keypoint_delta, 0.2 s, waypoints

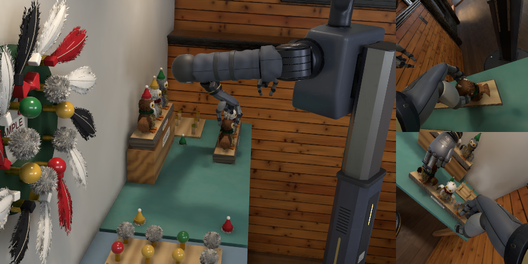R 324 568 1930, 0 100 0, -100 0 -4, 14, tips 14 26 125, 15 68 125, 6 43 74, -10 41 66, -21 39 59. L 152 639 1729, 1 100 -3, -99 0 -16, 41, tips 14 -18 124, 25 -74 126, 5 -74 125, -10 -43 56, -22 -42 51. Base. Camera 775, 2 37 93, 100 -5 0

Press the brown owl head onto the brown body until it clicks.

R500500500504501500495501500t500501500i500500500m500500499r500500500l500500499 L500500500495501499504501500t500502500i500497500m500497500r500500500l500500500 B500500500
